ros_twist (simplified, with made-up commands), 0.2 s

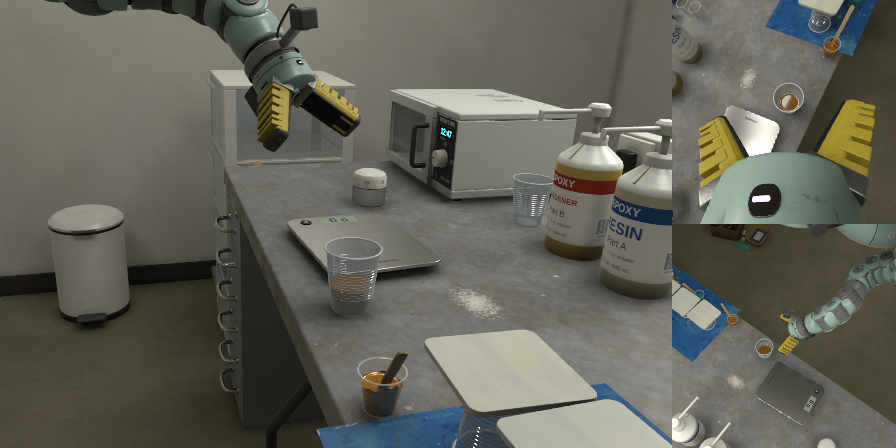R 222 -314 960, -15 -70 -70, -98 20 0, 87. Camera -398 -669 1109, 83 44 -34, 48 -88 4

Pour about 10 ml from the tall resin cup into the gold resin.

twist: {linear: {x: -0.001, y: -0.001, z: -0.089}, angular: {x: 0.00, y: 0.00, z: 0.00}}
gripper: {position: 0.087}
